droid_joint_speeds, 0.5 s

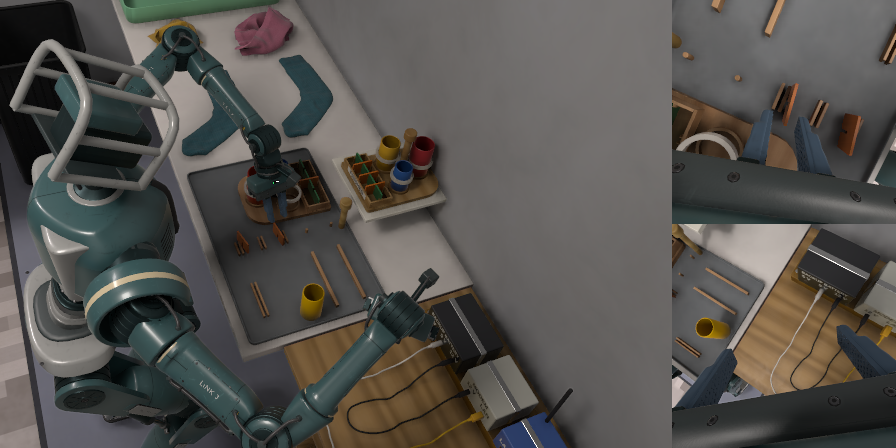R joints 63 61 -27 91 -92 101 -20, 506 -365 279, 35 36 -86, 70 -71 -1, 110. L joints 100 44 -114 112 -85 52 -13, 429 106 75, 7 -34 -94, -98 -21 0, 26. Torso joints 337. Base. Camera 28 -872 1369, 32 54 -78, 92 -38 11

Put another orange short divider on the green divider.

[0.00, 0.00, 0.00, 0.00, 0.00, 0.00, 0.00, 0.00, -0.03, -0.02, 0.00, 0.00, 0.00, 0.00, -0.07, 0.77, 0.000, 0.000, 0.000, 0.000]
